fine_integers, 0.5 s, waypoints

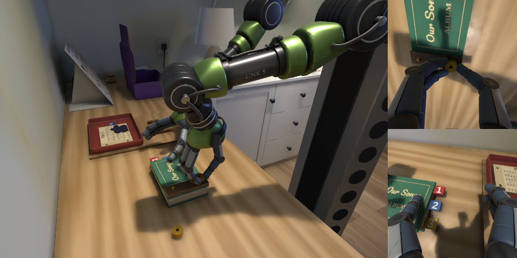R 547 41 52, 74 36 -56, 49 -87 9, 120, tips 0 -69 145, 12 68 147, -12 68 147. L 450 209 62, 8 2 -100, -95 -30 -9, 13, tips 0 15 144, 12 -16 146, -12 -14 145. Base. Camera 543 636 423, -15 -87 -47, -99 16 2
54723,4137,5204,-25409,-7267,-13798,11975,0,-6924,14517,1151,6761,14656,-1152,6761,14656,44978,20890,6187,-24795,18188,-850,1325,0,1539,14437,1151,-1610,14596,-1152,-1383,14533,0,0,0

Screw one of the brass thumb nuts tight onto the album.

54635,3898,4281,-25783,-7666,-13987,10464,0,-6141,14764,1151,6768,14649,-1152,6768,14649,45181,21153,6124,-9717,29643,-1132,0,0,180,13936,1152,-256,13995,-1151,-578,14252,10,-8,-2
